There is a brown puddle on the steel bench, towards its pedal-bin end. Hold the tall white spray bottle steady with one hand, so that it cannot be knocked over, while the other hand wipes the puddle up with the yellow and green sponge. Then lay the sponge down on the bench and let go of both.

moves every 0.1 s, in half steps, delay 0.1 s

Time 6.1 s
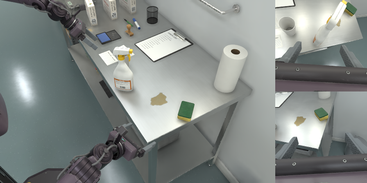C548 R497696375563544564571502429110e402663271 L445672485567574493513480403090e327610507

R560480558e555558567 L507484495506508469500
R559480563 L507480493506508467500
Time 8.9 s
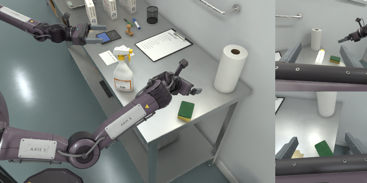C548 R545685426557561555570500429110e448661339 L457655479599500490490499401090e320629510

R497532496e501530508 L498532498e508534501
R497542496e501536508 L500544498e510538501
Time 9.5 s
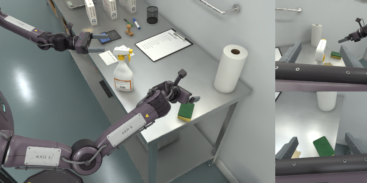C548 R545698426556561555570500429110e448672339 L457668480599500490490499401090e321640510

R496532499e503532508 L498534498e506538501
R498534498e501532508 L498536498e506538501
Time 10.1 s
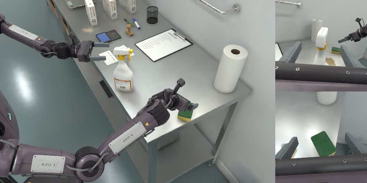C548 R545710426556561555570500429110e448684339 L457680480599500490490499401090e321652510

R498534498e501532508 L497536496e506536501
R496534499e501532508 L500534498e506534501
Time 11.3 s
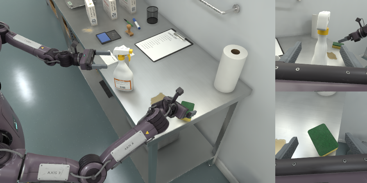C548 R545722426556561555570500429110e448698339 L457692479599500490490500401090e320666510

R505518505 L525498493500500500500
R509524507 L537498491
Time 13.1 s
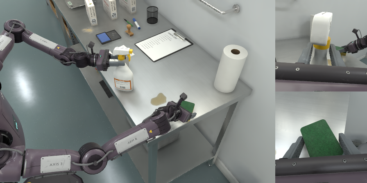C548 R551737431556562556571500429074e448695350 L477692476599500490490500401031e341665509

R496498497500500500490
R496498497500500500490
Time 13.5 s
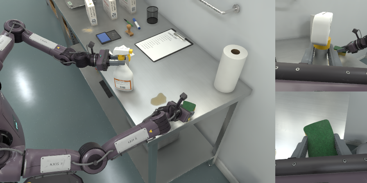C548 R551736431556562556571500429056e448695350 L477692476599500490490500401029e341665509

hold
hold
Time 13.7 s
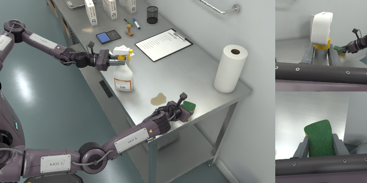C548 R551736431556562556571500430050e448695350 L477692476599500490490500401029e341665509

hold
R496500497500500500497
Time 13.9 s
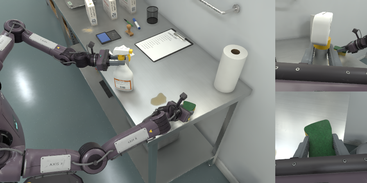C548 R551736431556562556571500429050e448695350 L477692476599500490490500401029e341665509

R496498497502500500497
hold
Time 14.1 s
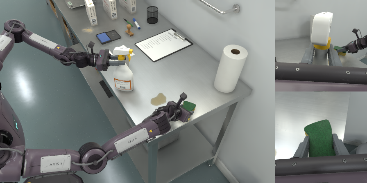C548 R551736431556562556571500430050e448695350 L477692476599500490490500401029e341665509

hold
R496500499
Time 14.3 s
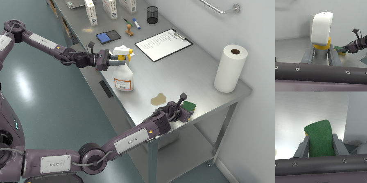C548 R551736431556561556571500430049e448695349 L477692476599500490490500401029e341665509

hold
R496496499
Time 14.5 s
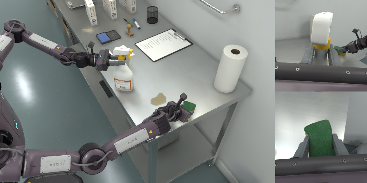C548 R551736431556561556571500430050e448695350 L477692476599500490490500401029e341665509

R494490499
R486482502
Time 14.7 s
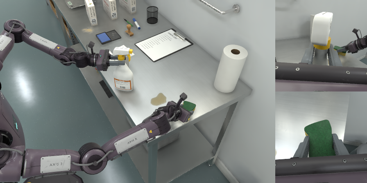C548 R551736431556561556571500429049e448695350 L477692476599500490490500401029e341665509

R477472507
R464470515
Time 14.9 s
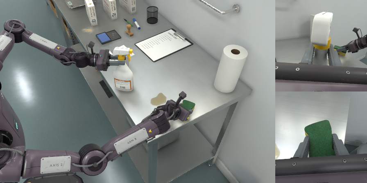C548 R549734432556561556571500430049e448696349 L477692476599500490490500401029e341665509

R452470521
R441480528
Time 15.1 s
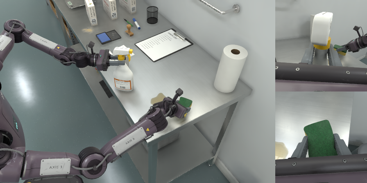C548 R545731434556561556571500429059e447698347 L477692476599500490490500401029e341665509

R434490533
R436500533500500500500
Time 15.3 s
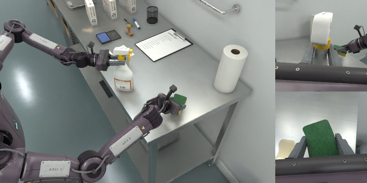C548 R538729438556561556571500429066e446701345 L477692476599500490490500401029e341665509

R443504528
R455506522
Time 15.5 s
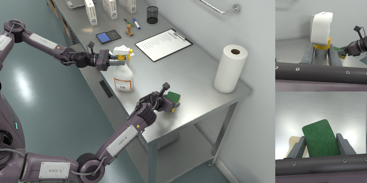C548 R532729442556561556571500429070e444705345 L477692476599500490490500401029e341665509

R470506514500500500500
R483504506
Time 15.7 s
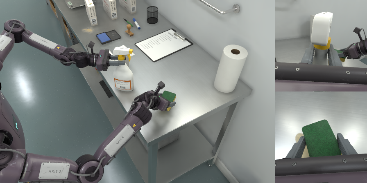C548 R527730444556561556571500429072e443707344 L477692476599500490490500401029e341665509

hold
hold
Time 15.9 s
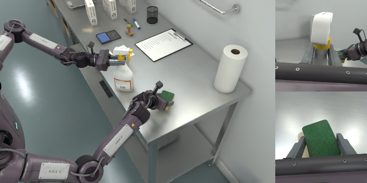C548 R526731445556561556571500429063e443708344 L477692476599500490490500401029e341665509

hold
hold
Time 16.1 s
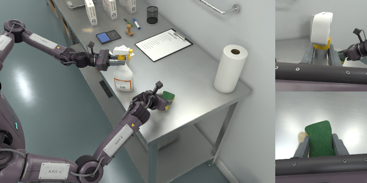C548 R526731445556561556571500429049e442708344 L477692476599500490490500401029e341665509

hold
hold
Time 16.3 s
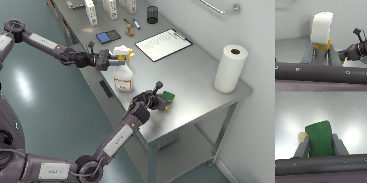C548 R526731445556561556571500429049e442708344 L477692476599500490490500401029e341665509

R497496496
hold
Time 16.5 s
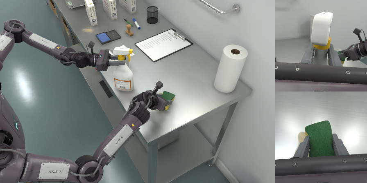C548 R526731445556561556571500429049e442708344 L477692476599500490490500401029e341665509

hold
R497498496
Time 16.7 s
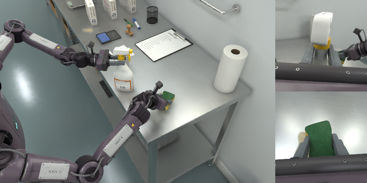C548 R526731445556561556571500429049e443708344 L477692476599500490490500401029e341665509

hold
hold
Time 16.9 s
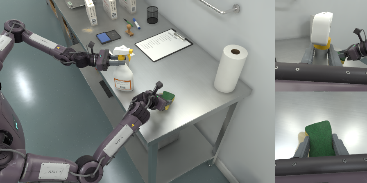C548 R526731445556561556571500429049e442708344 L477692476599500490490500401029e341665509

R498504498
R498512498
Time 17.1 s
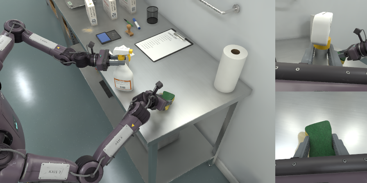C548 R526731445556561556571500429049e442708344 L477692476599500490490500401029e341665509

R498522498
R496526499
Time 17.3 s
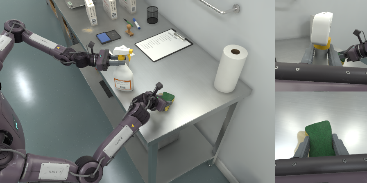C548 R526733445556562556571500429049e442708344 L477692476599500490490500401029e341665509

R490520501
R480514505
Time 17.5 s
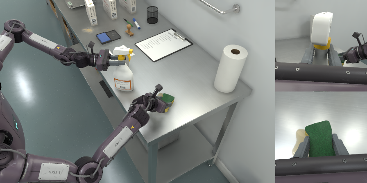C548 R526736445556561556571500429049e442709344 L477692476599500490490500401029e341665509

R469510512e496504503
R460506519
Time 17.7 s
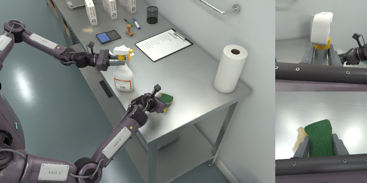C548 R524736446556561556570500429049e441710344 L477692476599500490490500401029e341665509

R456506520
R453506523
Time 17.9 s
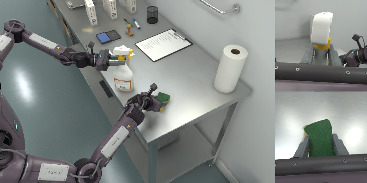C548 R520736448556561556571500429049e441711343 L477692476599500490490500401029e341665509

R455504522
R461504521
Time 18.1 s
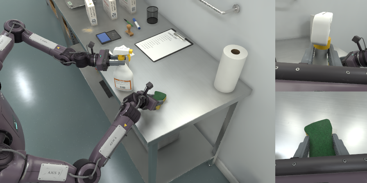C548 R515737451556561556570500429049e439712344 L477692476599500490490500401029e341665509

R475504522
R489504526
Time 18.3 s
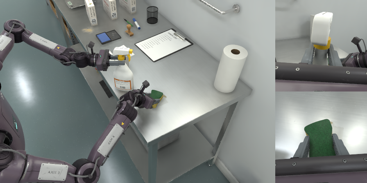C548 R512737453556561556571500429049e439713345 L477692476599500490490500401029e341665509

R504504530
R512504533
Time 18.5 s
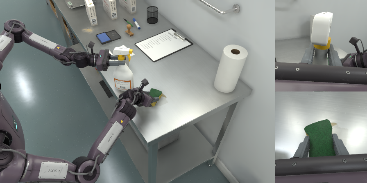C548 R511737456556561556571500429049e438713347 L477692476599500490490500401029e341665509

R518504528
R522502515
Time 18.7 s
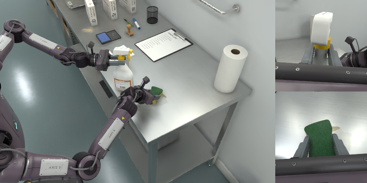C548 R513737460556561556571500429049e439711351 L477692476599500490490500401029e341665509

R528504498
R536502485
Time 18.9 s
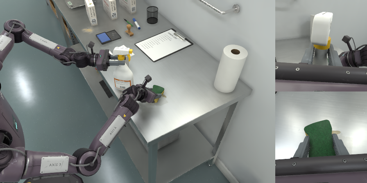C548 R516737461556561556571500429049e439709354 L477692476599500490490500401029e341665509

R541504474
R543504472
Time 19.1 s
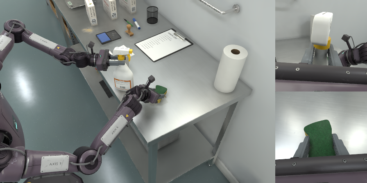C548 R520737460556561556571500429049e440708354 L477692476599500490490500401029e341665509

R544502470
R544502470
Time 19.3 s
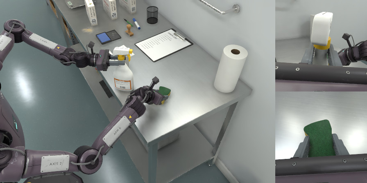C548 R524737457556561556571500430049e441706354 L477692476599500490490500401029e341665509

R542500470
R538496469
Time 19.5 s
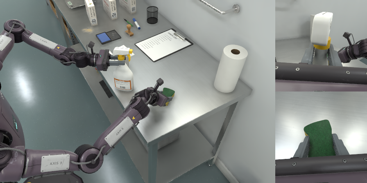C548 R529737455556561556571500429049e442705354 L477692476599500490490500401029e341665509

R533486463
R529476458
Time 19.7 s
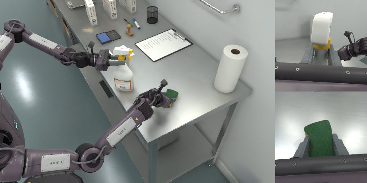C548 R533736452556561556571500429049e443703354 L477692476599500490490500401029e341665509

R524474452
R520478451
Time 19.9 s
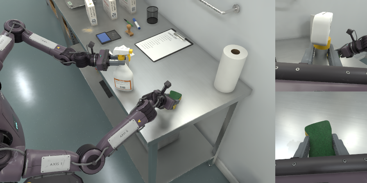C548 R536733447556561556571500429049e444702352 L477692476599500490490500401029e341665509

R518492453
R515504460e508492483
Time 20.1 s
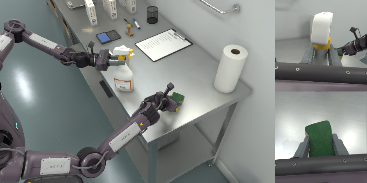C548 R539732442556561556571500429049e445701349 L477692476599500490490500401029e341665509

R508514473
R504516483
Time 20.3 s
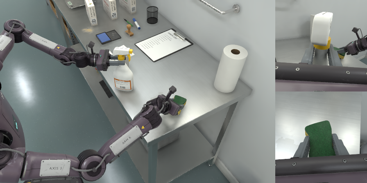C548 R541733438556561556571500429049e446701346 L477692476599500490490500401029e341665509

R499516492
R499512494
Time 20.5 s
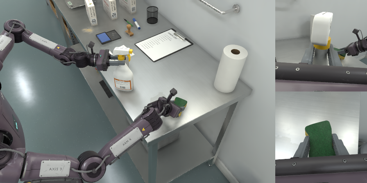C548 R541735437556561556571500429049e446701345 L477692476599500490490500401029e341665509

hold
hold
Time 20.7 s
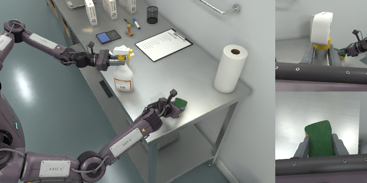C548 R541736437556561556571500429049e446702345 L477692476599500490490500401029e341665509

hold
R497502496500500500540 L497498496500500500540
